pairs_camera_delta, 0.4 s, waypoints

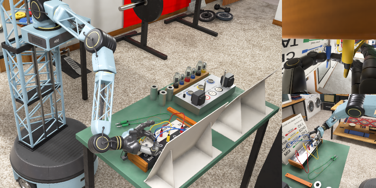R 72 216 1619, 90 2 43, -34 -58 74, 6, tips 0 -18 156, 30 95 176, 0 12 159, -30 95 176. Base. Camera 1184, 5 -83 -55

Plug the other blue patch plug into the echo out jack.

position x=+0 y=+3 z=+2 grip=-6 thumb thumb_x=+0 thumb_y=+14 thumb_z=-8 index index_x=+0 index_y=+1 index_z=+0 middle middle_x=+0 middle_y=-24 middle_z=-17 ring ring_x=+0 ring_y=+1 ring_z=-1 | base forward=+0 left=+0 turn_left=+0.0
